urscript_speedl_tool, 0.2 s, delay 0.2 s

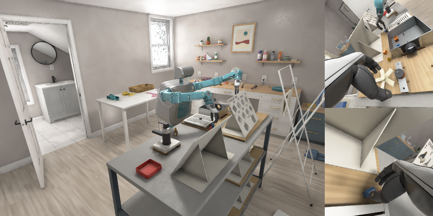R 405 587 1380, 1 100 0, 30 0 -96, 30, tips 15 25 124, 21 69 126, 4 69 126. L 753 473 1837, -1 100 0, 29 0 96, 63, tips 15 -7 124, 21 -86 125, 4 -85 125. Base. Camera 665, -1 32 95, 100 4 0

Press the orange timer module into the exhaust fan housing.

speedl(in_tool([-0.037, 0.029, 0.019, 0.01, 0.00, 0.27]), a=5) # right
rq_move(176) # right
set_thumb([0.000, 0.000, 0.000]) # right
set_index([0.000, 0.000, 0.000]) # right
set_middle([0.000, 0.000, 0.000]) # right
speedl(in_tool([0.000, 0.000, 0.000, 0.00, 0.00, 0.00]), a=5) # left
rq_move(87) # left
set_thumb([0.000, 0.000, 0.000]) # left
set_index([0.000, 0.000, 0.000]) # left
set_middle([0.000, 0.000, 0.000]) # left
set_base([0.000, 0.000, 0.00])
